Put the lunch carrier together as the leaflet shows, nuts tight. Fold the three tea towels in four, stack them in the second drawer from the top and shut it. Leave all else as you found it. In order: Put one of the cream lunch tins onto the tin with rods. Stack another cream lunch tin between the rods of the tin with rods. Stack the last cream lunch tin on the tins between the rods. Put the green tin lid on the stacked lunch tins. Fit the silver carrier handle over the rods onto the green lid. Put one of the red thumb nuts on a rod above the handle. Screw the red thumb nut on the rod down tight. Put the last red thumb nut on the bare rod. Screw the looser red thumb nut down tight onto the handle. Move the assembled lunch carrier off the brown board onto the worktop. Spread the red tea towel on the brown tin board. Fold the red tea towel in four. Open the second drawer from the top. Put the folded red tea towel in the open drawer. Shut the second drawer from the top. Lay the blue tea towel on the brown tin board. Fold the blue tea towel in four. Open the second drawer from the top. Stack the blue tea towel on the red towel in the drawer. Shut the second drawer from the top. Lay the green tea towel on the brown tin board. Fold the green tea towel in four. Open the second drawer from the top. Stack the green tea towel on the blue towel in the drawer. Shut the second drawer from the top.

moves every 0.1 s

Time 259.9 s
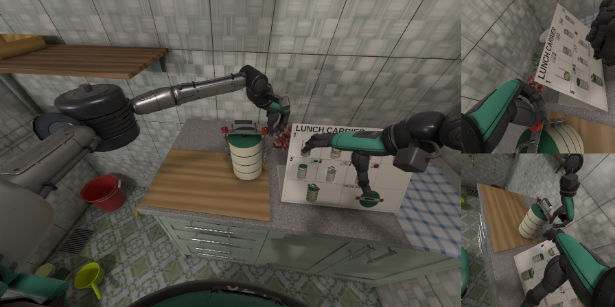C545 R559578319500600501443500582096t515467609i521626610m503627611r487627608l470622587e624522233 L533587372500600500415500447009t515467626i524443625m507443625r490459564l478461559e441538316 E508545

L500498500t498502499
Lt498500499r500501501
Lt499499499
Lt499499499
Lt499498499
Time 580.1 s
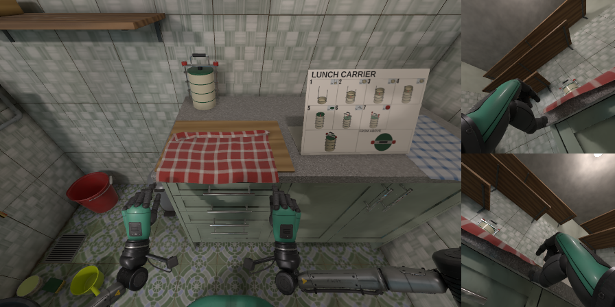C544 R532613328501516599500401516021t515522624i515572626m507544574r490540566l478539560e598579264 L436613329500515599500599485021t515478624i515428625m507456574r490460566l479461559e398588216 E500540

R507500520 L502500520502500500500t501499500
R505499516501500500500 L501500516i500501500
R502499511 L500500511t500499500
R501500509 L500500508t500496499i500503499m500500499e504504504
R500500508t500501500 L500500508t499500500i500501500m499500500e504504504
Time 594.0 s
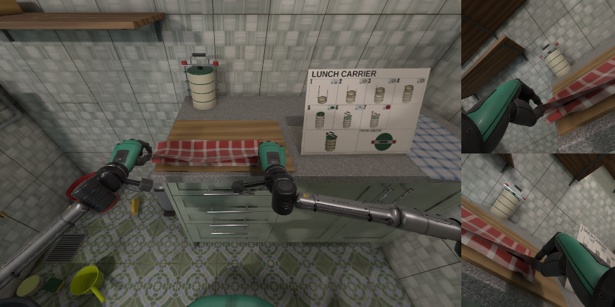C544 R523598356500574567500433574000t515540625i516553626m506545563r490543556l478542551e602565274 L425598356500574567500567426000t517458622i519446624m506455563r490457556l478458551e387581229 E500540

R500503497 L500503497
R500505495 L500505496
R500505495 L500505495
R500505495 L500504495
R500504496 L500503496
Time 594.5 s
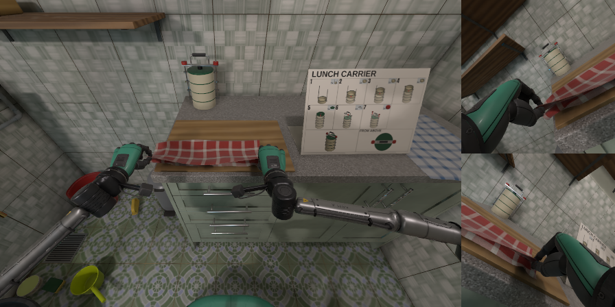C544 R523600353500574567500433574000t515540625i516553626m506545563r490543556l478542551e602566273 L425600354500574567500567426000t517458622i519446624m506455563r490457556l478458551e389582226 E500540

Ri504477490
R500501499t502516493i503484493m500500502r500499502l500499501 L500501499t500492497i500509496m500501503r500501502l500501501
Rt501502497i501498498m500499507r500499503l501497503 Lt498503501i498499500m500502507r500502506l501502505
Rt500493499i499509500m500500508r500498508l501498507 Lt498510502i497492501m500501507r500503507l501503506
Rt500491499i499509499m500500506r500499505 Lt499511502i498491502r500501507l501502507
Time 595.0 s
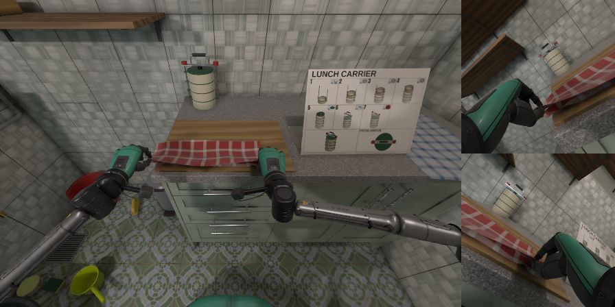C544 R523601353500574567500433574000t515539624i517555625m506544569r490541559l479539554e602566273 L424601354500574567500567426000t516461623i517444624m506457568r490459561l479460555e389582225 E500540

Rt500491500i498510499l500500505 Lt499510501m500500502l500501504
Rt500496501i499504500m500500502r500500502l500500502 Lt500504501i499497501m500500502r500499503
Rm500500502l500500502 Lt500501500m500500502r500500502l500500501
Rr500500502 Lm500500502
Rt500501500i500499500r500500502 Lm500500502
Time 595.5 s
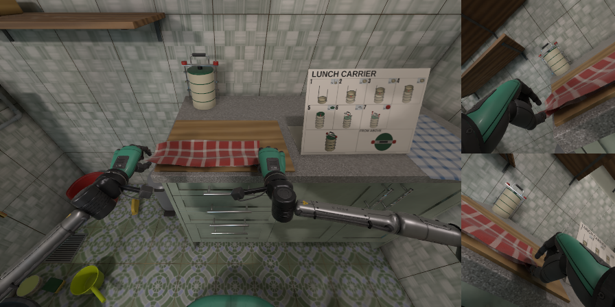C544 R523601353500574567500433574007t515531625i515563626m506544573r490541565l479539560e602566273 L425601354500574567500567426007t515469624i515437626m507456572r490460566l479461559e389582225 E500540

Rm500499501 Lm500500502
Rr500499501
Rm500499501
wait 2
R500499498 L500499498
R500498495t500499500i500501500 L500498496t500501500
R500497491 L499497493
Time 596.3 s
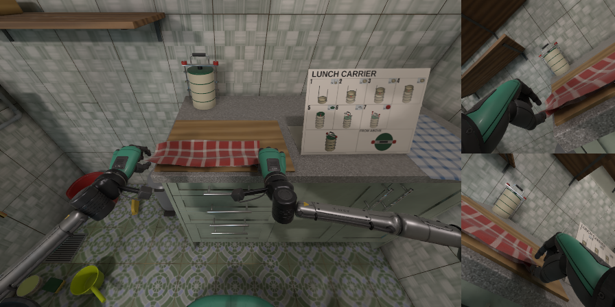C544 R523601351500574567500433574007t515531625i516563625m506543574r490540566l479539560e602566273 L425600352500574567500567426008t515469624i515437626m507456574r490460566l479461559e389582225 E500540

R501495487t500497500i500502500 L498497489t500502500i500499499
R502493484t500498500e506495496 L496495486t500501500e495492487
R505490483499500500500t500498500i499502500 L494494485t500501500i500498500e493489485
R509487486497500500500t500498500 L490494489500504500500t500501500e487481488
R512486489496500500500i500502500 L487494493500509500500t500503500i500497500
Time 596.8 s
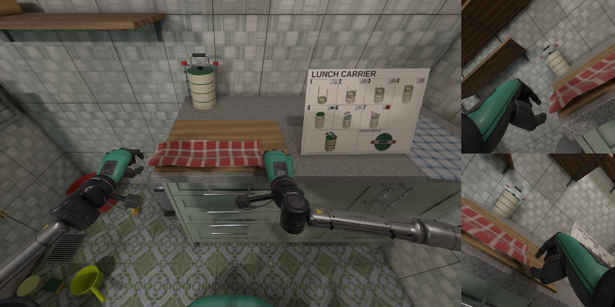C544 R526596344500576565500435576011t515528625i515565625m506543574r490540566l479539560e606563270 L421597346503574567497567426010t515471624i515435626m507456574r490460566l479461559e385577218 E500540

R513485491496500500500t500498500i500502500 L484492496500512500500
R513485492496500500500i500502500 L482492497500513500500
R513485492496500500500t500498500i500503500 L482491497500512500500t500502500i499497500
R513485491497500500500 L483491497500512500500t500502500
R512486492497500500500t500498500 L485492498500510500500i500498500
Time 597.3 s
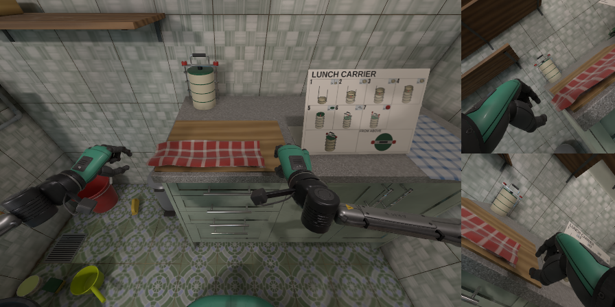C544 R533588339500580560500440580015t515526625i515568625m506543574r490540566l479539560e614556264 L413593344518574565480567429015t515474624i515432625m507456574r490460566l479461559e375559217 E500540

R510489493497500500500 L488494498500508500500i500499500
R507493496 L491496499500506500500t500501500i500499500
R504496498499500500500 L495498500500504500500
R502497499 L498499500
hold
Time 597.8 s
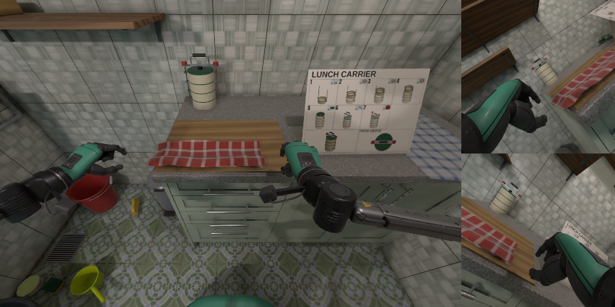C544 R535585337500581558500442581016t515525625i515568625m506543574r490540566l479539560e617552261 L410591344523574563474567431017t515475624i515431625m507456574r490460566l479461559e373552218 E500540

hold
hold
R499503498t500499500i499501500 L499501501501501500500
R498507494501500500500t500498500i499502500 L498503502502502499500t500501500i500499500
R496514489503499500500 L497506503505504497500
R495521483505499500500i500502500 L496509504507506496500t500502500i500498500
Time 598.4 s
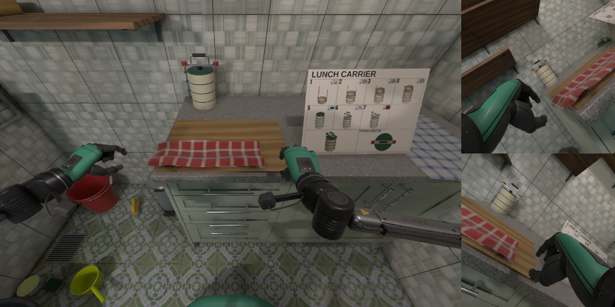C544 R535588334500580560500440580018t515524625i515570625m506543574r490540566l479539560e616554260 L409592345527571565473570434018t515476624i515430625m507456574r490460566l479461559e374556218 E500540

R494526479507498500500t500498500i500502500 L495512506509508496500
R493530477507498500500 L494514507510509495500i500498500
R491532478506498500500t501497500i500503500e493518498 L495515508510509494500
R488534481506498500500i500502500e490520502 L496515509510509494500t501502500
R486535487506499500500t500497500i500503500 L497515509510509494500i500499500
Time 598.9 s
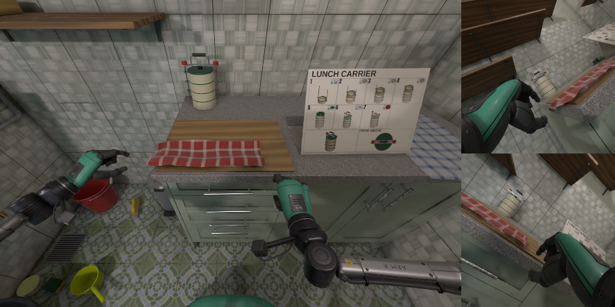C544 R530604324498573569497431572022t515521625i515573625m506543574r490540566l479539560e613563258 L407599349544556571471583452020t515478624i515428625m507456574r490460566l479461559e379570225 E500540

R484535491505500500500t500498500 L499515510510509494500i500499500
R482535494504500500500t500498500i500502500 L502516510509509494500t500501500
R480535498503501500500t500498500 L504516511509509493500t500501500i500499500
R480535500502501500500i500501500e474525508 L506516513508509493500
R480534501502501500500t500498500i500502500e473523508 L507515513508509493500t500502500i500499500
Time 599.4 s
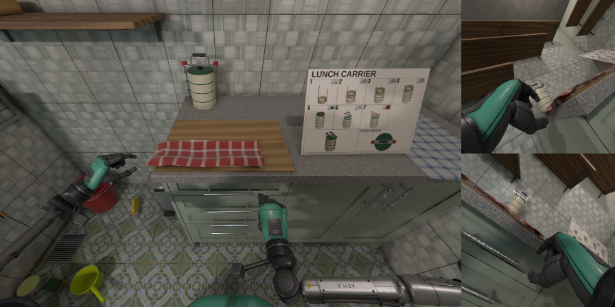C544 R520623321498567574498426567026t515518625i515576625m506543574r490540566l479539560e601578261 L409607355561537570476593472023t515479624i515427625m507456574r490460566l479461559e389582242 E500540

R481534501502501500500e472522505 L507513512507509493500t500501500
R480535500502501500500t500498500i500502500e471522503 L507512510506507494500
R480534501502501500500 L505508507505505497500
R480534501502501500500t500498500i500501500 L502505504503503498500
R481533500502501500500i500501500 L500502502
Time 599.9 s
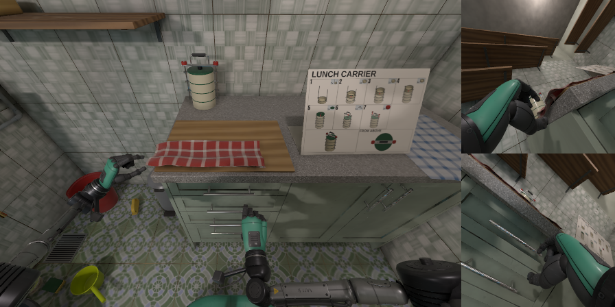C544 R510642322500564577499423564029t515516625i515578625m506543574r490540566l479539560e585590262 L412612359572524565482597485024t515480624i515426625m507456574r490460566l479461559e400584261 E500540

R487523499
hold
R500501500
hold
hold
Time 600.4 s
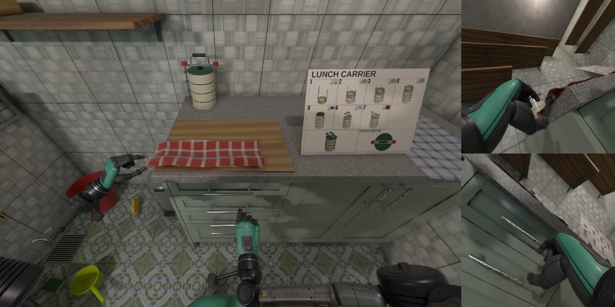C544 R506648322500563578499422563031t515515625i515578625m506543574r490540566l479539560e579593261 L412612359572524565482597484024t515480624i515426625m507456574r490460566l479461559e400584262 E500540

L502500501
L504499503
L508498506
L512497508t500499500
L515497511i500501500
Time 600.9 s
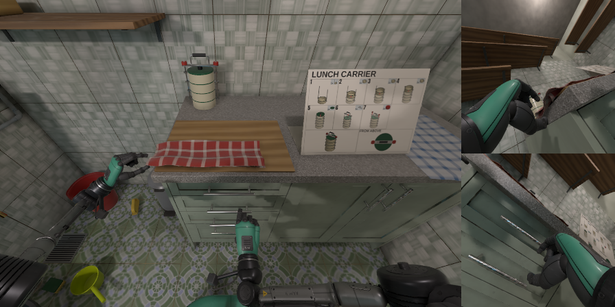C544 R506648322500563578499422563031t515515625i515578625m506543574r490540566l479539560e579593261 L415612361572524565482597484024t515480624i515426625m507456574r490460566l479461559e401585263 E500540

L517497512
L517496513t500496500i500504500
L517496512t500499500i500501500
L513495509t500496499i500504499
L508493505t500501500i499500500
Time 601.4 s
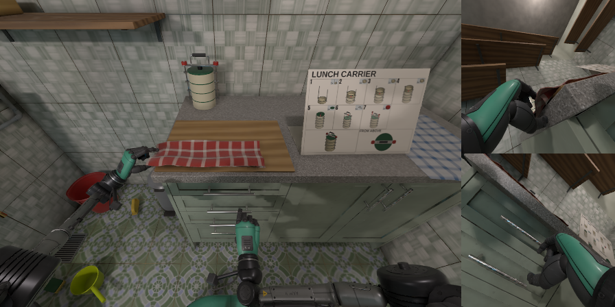C544 R506648322500563577499423563031t515515625i515578625m506543574r490540566l479539560e579593261 L424610368572524565482597484020t515478624i515429625m507456574r490460566l479461559e404585266 E500540

L504491501t501496500i500504500r500500499
L502489500t502490499i501507499m500500497r500500497l500499498
L502489500t503483497i502514497l501500497
L503489500t503483497i501512497m500500497r500500497l501499497
L504490500i501508498m500500497r500500497l501499498
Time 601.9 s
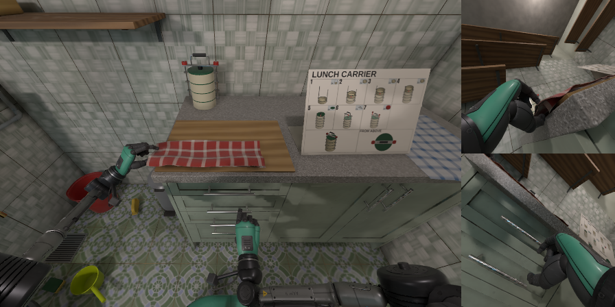C544 R506648322500563577499423563031t515515625i515578625m506543574r490540566l479539560e580593261 L425605368572524565482597484006t512470623i517441623m507456571r490460563l479461557e402585263 E500540

L504491500t503503502i498493503m500500503r500500503l500500503
L503494500m500501503r500500502l500501503
L503496501t500507502m500500504r500500504l500501503
L503498501t500502500i500499500
L504498500
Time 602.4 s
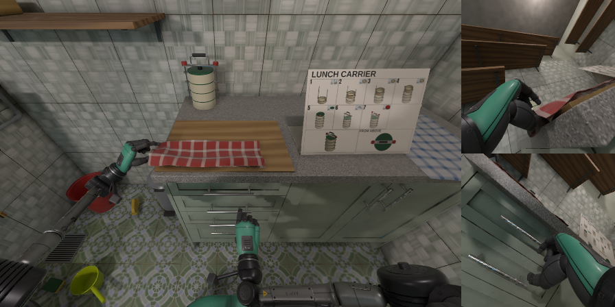C544 R506648322500563577499423563031t515515625i515578625m506543574r490540566l479539560e579593261 L427602369572524565482597484010t515471624i515435626m507457574r490460566l479461559e401585261 E500540

L503499500
L502500500t500497500i500502500
L501501500t500498500
L500502500t501492498i501507498m500500498r500500498l500500499
L499503500t500497500i500503500m499500501r499500500l500500501
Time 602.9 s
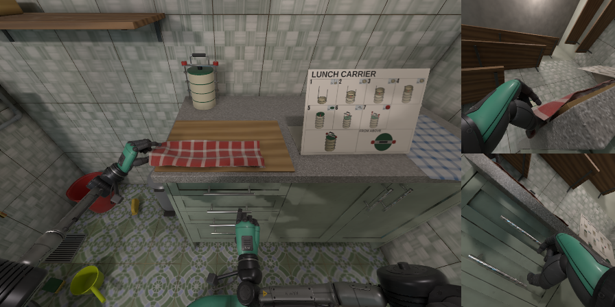C544 R506648322500563577499423563031t515515625i515578625m506543574r490540566l479539560e579593261 L428603369572524565482597484006t515468624i516438625m507456574r490460566l479461559e402586261 E500540

L499503499t500497501i500503501r500500501l500500501
L499502499r500500501l500500501
L499502499t500497500i501504500
L500502499t500495500i501507500
L500502500t500495500
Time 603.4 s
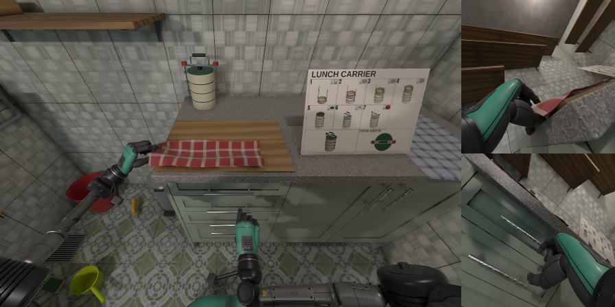C544 R506648322500563577499423563031t515515625i515578625m506543574r490540566l479539560e579593261 L427604368572524565482597484000t515463624i516443626m506457575r490460566l478461560e402586262 E500540

Li501506499
L500500500t500495500i501507498
Lt500493500i501507498
Lt500494500i500505499
Lt501489496i501510496m500500499r500500499l500500499
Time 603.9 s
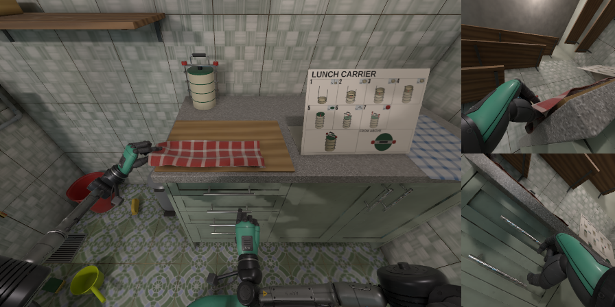C544 R506648322500563578499423563031t515515625i515578625m506543574r490540566l479539560e579593261 L427605368572524565482597484000t515461626i516445627m506456575r490460566l478461560e402586262 E500540

Lt502481493i503519493m501500497r500500497l501500497
Lt503473490i505527489
Lm500500497r500500497l501499497
Lm500500497r500500497l501499497
Lm500500497
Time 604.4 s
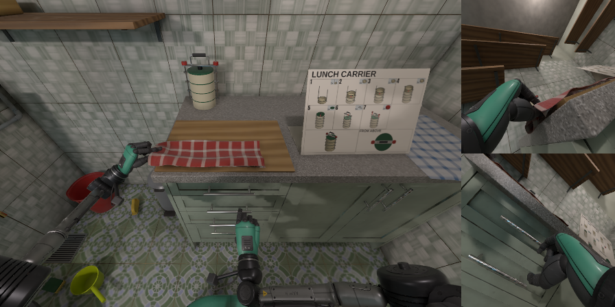C544 R506648322500563577499423563031t515515625i515578625m506543574r490540566l479539560e579593261 L427605368572524565482597484000t515460626i516446626m506456570r490460562l479460556e402586262 E500540

Lm500500497r500500497l500500498
Lm500500497r500500497l500500498
L501497500500500502500m500500497l500500498
L503494500500500504500m500500497r500499497l500499498
L505488499500500507500m500500497l500499498
L507483499500500510500m500500497
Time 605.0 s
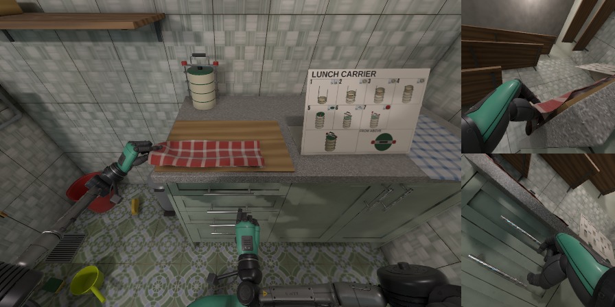C544 R506648322500563577499423563031t515515625i515578625m506543574r490540566l479539560e579593261 L428602368571528565477596484000t515460626i516446626m506456565r490459557l479459552e400585260 E500540

L509478499500500512500m500499498r500499499l500499499
L511474499500500514500l500499499
L514472499500500515500m500499499r499499499
L517472499500500515500r499499499
L519475499500500515500r499498499
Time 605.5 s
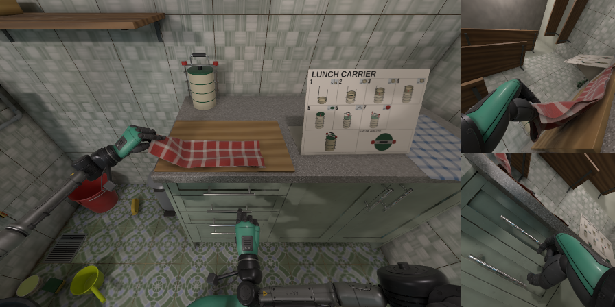C544 R506648322500563578499422563031t515515625i515578625m506543574r490540566l479539560e579593261 L435589369561545565453587484000t515460626i516446626m506455563r490458556l478458551e389577254 E500540

L518478499500500515500
L518482499500501515500
L519484499501501515500
L521484499501500515500
L524482499500500515500
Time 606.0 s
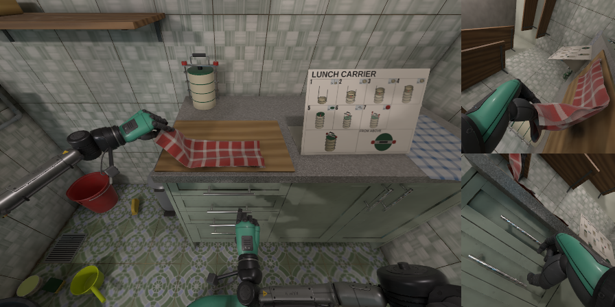C544 R506648322500563578499422563031t515515625i515578625m506543574r490540566l479539560e579593261 L444580369546560565430570485000t515460626i516446626m506455563r489457556l478458551e381565256 E500540

L525481499500500515500
L525482499500500515500
L526484499500500515500
L526486499500500515500
L527488498500500515500
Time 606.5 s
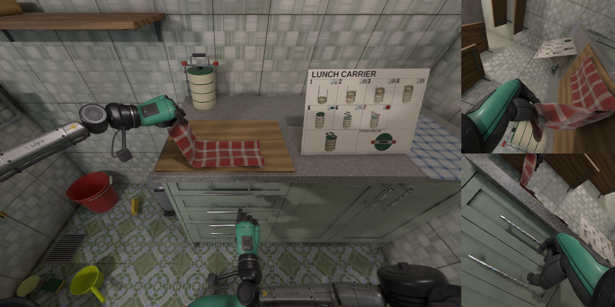C544 R506648322500563578499422563031t515515625i515578625m506543574r490540566l479539560e579593261 L457571369528571565414548484000t515460626i516446626m506455563r489457556l478458551e379549265 E500540

L527490499500500515500e508484521
L528493500500500515500
L529496499500500516500
L530498500501499516500
L531500500501499515500
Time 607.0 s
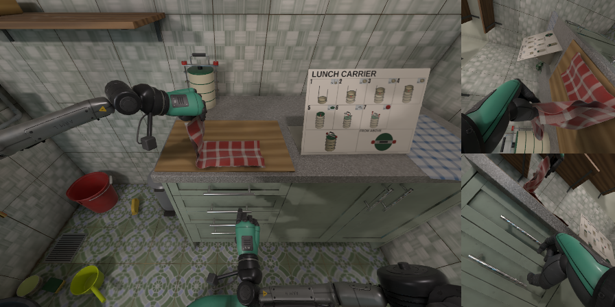C544 R506648322500563578499422563031t515515625i515578625m506543574r490540566l479539560e579593261 L472568368507576565404522484000t515460626i516445626m506455563r489457556l478458551e386543277 E500540

L532503499500500515500
L531505499500500515500
L530507500501500515500
L529506500501500515500
L528507499500500515500
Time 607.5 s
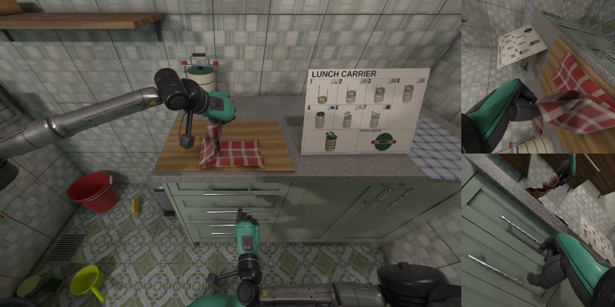C544 R506648322500563577499423563031t515515625i515578625m506543574r490540566l479539560e579593261 L488571368485574565401495484000t514460626i516445626m506455563r489457556l478458551e401541292 E500540

L526508499500500515500e533490521
L526510499501500514500
L527513499501500513500
L528516499500500512500
L528518499500500511500
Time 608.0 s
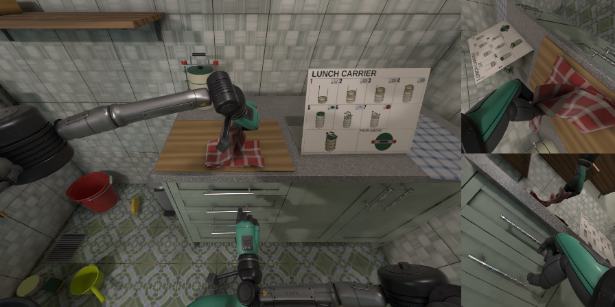C544 R506648322500563578499422563031t515515625i515578625m506543574r490540566l479539560e579593261 L502577368467568565406470484000t514460626i516445626m506455563r489457556l478458551e420538301 E500540

L527519499501500512500
L526521500501500512500
L523519500500500511500
L519517499500500510500
L513512499500501507500
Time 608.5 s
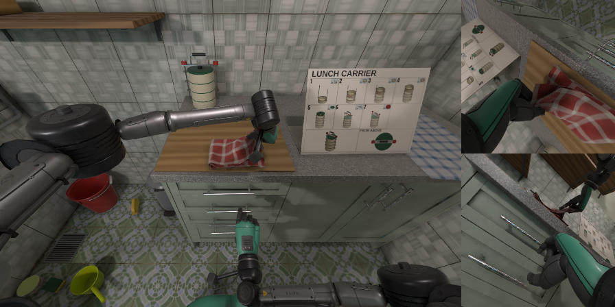C544 R506648322500563577499423563031t515515625i515578625m506543574r490540566l479539560e579593261 L514587368453560565415450483000t514460626i516445626m506455563r489457556l478458551e440540304 E500540

L508507499500501504500
hold
L501501500
L500500500
hold
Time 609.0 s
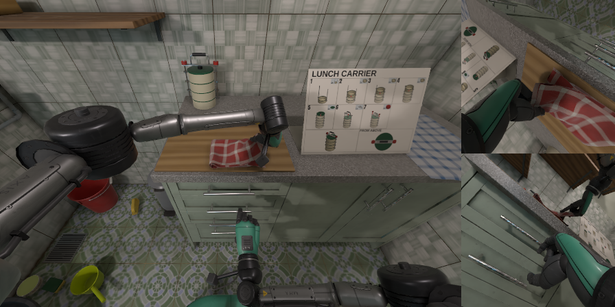C544 R506648322500563577499423563031t515515625i515578625m506543574r490540566l479539560e579593261 L517589368451558565417447484000t514460626i516445626m506455563r489457556l478458551e444540304 E500540

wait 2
L500501500
L501502500500500501500
L502504500
L503506500500500502500
L504509499500500502500
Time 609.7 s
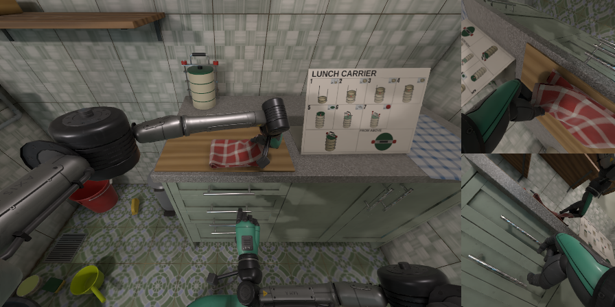C544 R506648322500563577499423563031t515515625i515578625m506543574r490540566l479539560e579593261 L517591368450557565417446484000t514460626i516445626m506455563r489457556l478458551e445541304 E500540

L505510499500500502500e509500499
L505510500500500502500
L505510500501500502500
L504510499500500502500
L503507500500500502500e507508498
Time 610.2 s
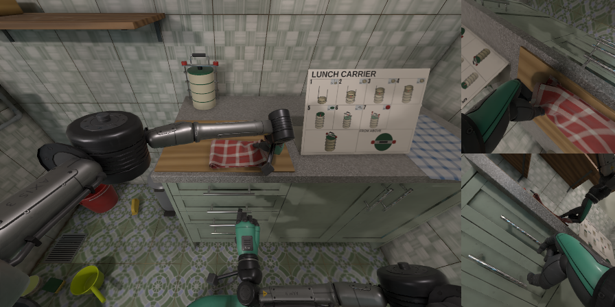C544 R506648322500563577499423563031t515515625i515578625m506543574r490540566l479539560e579593261 L520597368448555565420443484000t514460626i516445626m506455563r489457556l478458551e450542304 E500540

L502504500e504510498
L502503500t503474490e503509498
Lt502482493i503519492m500501503r500501502l500501501e501505499
Lt501497497i501504497m500501506r500501503l501501503
Lt499508498i497492499m500502508r500503508l501502507
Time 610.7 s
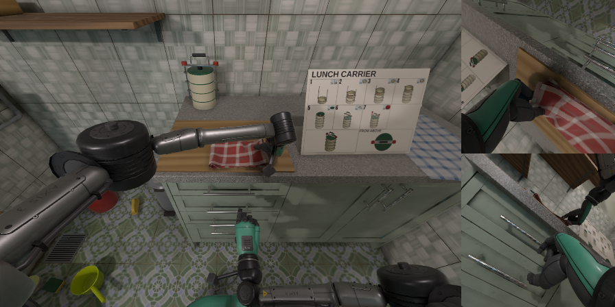C544 R506648322500563577499423563031t515515625i515578625m506543574r490540566l479539560e579593261 L521598368447554565420442484000t514458625i523448626m506456565r490458557l478459552e452546303 E500540

Lt501511499m500501508r500501505l501501505
Lt503512500i495489500m500500506
Lt501505500i498496500m500500502r500500502l500500502
Li499499500m500499502
Li500501500r500500502
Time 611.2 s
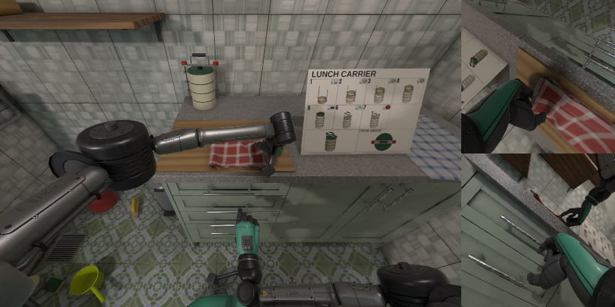C544 R506648322500563577499423563031t515515625i515578625m506543574r490540566l479539560e579593261 L520598368447554565420442484008t515469624i515437626m506456574r490459564l478460558e452546303 E500540

Lr500500502l500500501
hold
hold
Ll501501501
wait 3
L502499499
L504498498
L508496497
L511494495
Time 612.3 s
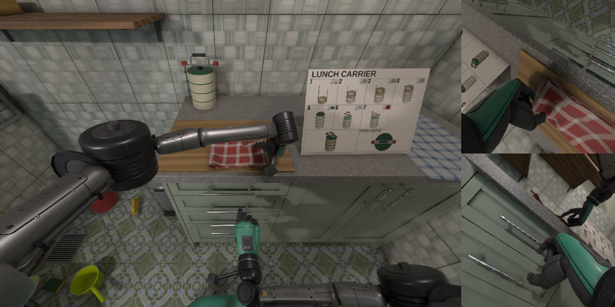C544 R506648322500563577499423563031t515515625i515578625m506543574r490540566l479539560e579593261 L522598368447554565420442484008t515469624i515437625m506456575r490459566l479461560e453546303 E500540

L513491494
L513489493t500502500i500498500
L509485494500500496500
L503481495500500492500t500503500i500497500
L498478496500500491500
